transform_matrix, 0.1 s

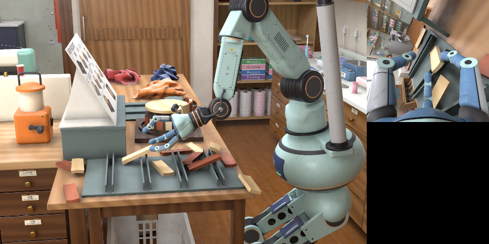R 512 196 86, 91 6 -40, -40 -2 -92, 56, tips 0 -36 147, 31 18 146, -31 18 147. Base. Camera 464 1737 633, -4 -95 -30, -100 4 0
matrix: 0.067 -0.402 0.913 0.512 -0.998 -0.023 0.063 0.196 -0.004 -0.915 -0.403 0.086; gripper: 0.056; thumb: 0.000 -0.036 0.147; index: 0.031 0.018 0.146; middle: -0.031 0.018 0.147
base: 0.000 0.000 0.000

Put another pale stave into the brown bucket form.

matrix: 0.066 -0.402 0.913 0.512 -0.998 -0.023 0.062 0.196 -0.004 -0.915 -0.403 0.083; index: 0.031 0.018 0.147
